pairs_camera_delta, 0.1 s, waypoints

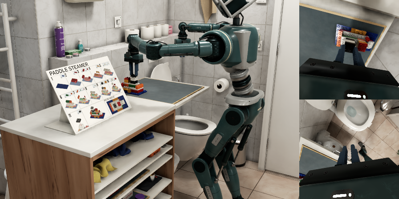R 238 -323 2595, 1 95 30, 96 -9 26, 12. L -96 -160 2180, 0 95 30, -84 -16 51, 25. Base. Camera 1506, 0 -95 -30

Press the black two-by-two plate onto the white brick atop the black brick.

R: position x=+0 y=+1 z=+0 rotation rx=+0.0 ry=-0.1 rz=+0.3 | L: position x=+0 y=+10 z=+3 rotation rx=+0.1 ry=-0.2 rz=+0.2 grip=-25 | base forward=+0 left=+0 turn_left=+0.0
